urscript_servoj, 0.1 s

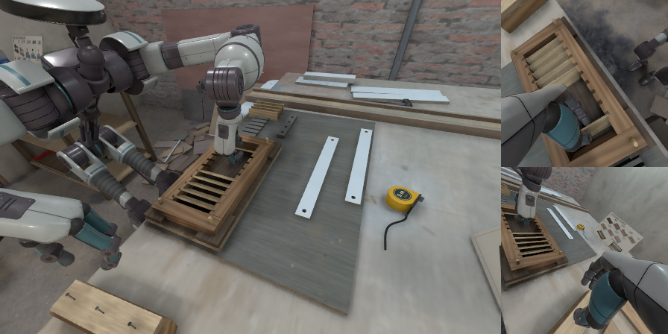R joints 128 85 -73 113 99 -69 -2, 656 -438 184, 0 0 -100, 86 51 0, 53, tips 21 21 153, 30 94 155, 6 95 155. L joints 133 30 -92 105 95 -94 -14, 657 58 66, -3 65 -76, -1 76 65, 11, tips 21 -42 153, 30 -74 155, 6 -74 154. Torso joints 257. Base. Camera 1013 -480 525, -38 66 -65, 89 44 -8
servoj([2.2418, 1.4864, -1.2773, 1.9655, 1.7205, -1.2108, -0.0432]) # right
rq_move(142) # right
set_thumb([0.021, 0.021, 0.153]) # right
set_index([0.030, 0.094, 0.155]) # right
set_middle([0.006, 0.095, 0.155]) # right
servoj([2.3222, 0.5253, -1.5973, 1.8341, 1.6611, -1.6324, -0.2374]) # left
rq_move(231) # left
set_thumb([0.021, -0.042, 0.153]) # left
set_index([0.030, -0.074, 0.155]) # left
set_middle([0.006, -0.074, 0.154]) # left
set_torso([0.257])
set_base([0.000, 0.000, 0.0000])

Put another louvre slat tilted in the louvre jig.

servoj([2.2413, 1.4877, -1.2775, 1.9649, 1.7218, -1.2099, -0.0451]) # right
servoj([2.3326, 0.5045, -1.5867, 1.8207, 1.6744, -1.6451, -0.2290]) # left
rq_move(230) # left
set_thumb([0.022, -0.041, 0.153]) # left
